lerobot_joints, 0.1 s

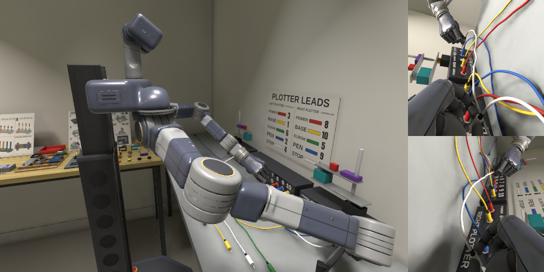R joints 73 80 -105 46 -28 71 31, 533 -479 46, 63 8 -77, -1 100 9, 1, tips 18 35 107, 18 57 108, 7 45 63, -10 43 56, -22 42 51. L joints 15 81 -111 85 30 -17 15, 533 -119 45, 59 -16 -79, 3 98 -18, 2, tips 18 -35 106, 19 -57 108, 7 -46 62, -10 -43 55, -22 -42 50. Torso joints 527. Base. Camera 41 -814 486, 29 92 -27, 95 -30 -1
{"right_j1.pos": 73.2, "right_j2.pos": 79.7, "right_j3.pos": -104.5, "right_j4.pos": 46.1, "right_j5.pos": -28.2, "right_j6.pos": 71.4, "right_j7.pos": 31.3, "right_grip.pos": 1, "right_thumb_x.pos": 17.9, "right_thumb_y.pos": 34.7, "right_thumb_z.pos": 106.7, "right_index_x.pos": 18.4, "right_index_y.pos": 56.7, "right_index_z.pos": 108.0, "right_middle_x.pos": 6.6, "right_middle_y.pos": 44.8, "right_middle_z.pos": 62.7, "right_ring_x.pos": -9.8, "right_ring_y.pos": 42.9, "right_ring_z.pos": 56.1, "right_little_x.pos": -21.6, "right_little_y.pos": 41.6, "right_little_z.pos": 51.1, "left_j1.pos": 14.7, "left_j2.pos": 80.7, "left_j3.pos": -111.1, "left_j4.pos": 84.9, "left_j5.pos": 29.9, "left_j6.pos": -17.0, "left_j7.pos": 15.4, "left_grip.pos": 2, "left_thumb_x.pos": 17.8, "left_thumb_y.pos": -34.7, "left_thumb_z.pos": 106.3, "left_index_x.pos": 19.4, "left_index_y.pos": -56.9, "left_index_z.pos": 108.2, "left_middle_x.pos": 6.5, "left_middle_y.pos": -45.7, "left_middle_z.pos": 61.7, "left_ring_x.pos": -10.2, "left_ring_y.pos": -43.4, "left_ring_z.pos": 55.2, "left_little_x.pos": -22.0, "left_little_y.pos": -42.3, "left_little_z.pos": 50.2, "t1.pos": 526.7, "forward.pos": 0.0, "left.pos": 0.0, "turn_left.pos": 0.0}

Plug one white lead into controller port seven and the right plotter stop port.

{"right_j1.pos": 69.4, "right_j2.pos": 80.4, "right_j3.pos": -105.2, "right_j4.pos": 41.1, "right_j5.pos": -28.4, "right_j6.pos": 75.5, "right_j7.pos": 32.4, "right_grip.pos": 0, "right_thumb_x.pos": 18.5, "right_thumb_y.pos": 45.4, "right_thumb_z.pos": 100.9, "right_index_x.pos": 20.3, "right_index_y.pos": 47.1, "right_index_z.pos": 102.4, "right_middle_x.pos": 6.6, "right_middle_y.pos": 44.8, "right_middle_z.pos": 62.8, "right_ring_x.pos": -10.2, "right_ring_y.pos": 43.4, "right_ring_z.pos": 55.6, "right_little_x.pos": -21.2, "right_little_y.pos": 41.6, "right_little_z.pos": 51.2, "left_j1.pos": 12.0, "left_j2.pos": 86.7, "left_j3.pos": -116.5, "left_j4.pos": 82.2, "left_j5.pos": 38.8, "left_j6.pos": -11.0, "left_j7.pos": 16.1, "left_grip.pos": 0, "left_thumb_x.pos": 19.4, "left_thumb_y.pos": -44.8, "left_thumb_z.pos": 100.8, "left_index_x.pos": 20.5, "left_index_y.pos": -47.9, "left_index_z.pos": 103.1, "left_middle_x.pos": 6.5, "left_middle_y.pos": -45.7, "left_middle_z.pos": 61.6, "left_ring_x.pos": -10.4, "left_ring_y.pos": -43.5, "left_ring_z.pos": 55.0, "left_little_x.pos": -21.5, "left_little_y.pos": -42.3, "left_little_z.pos": 50.0, "t1.pos": 526.7, "forward.pos": 0.0, "left.pos": 0.0, "turn_left.pos": 0.0}
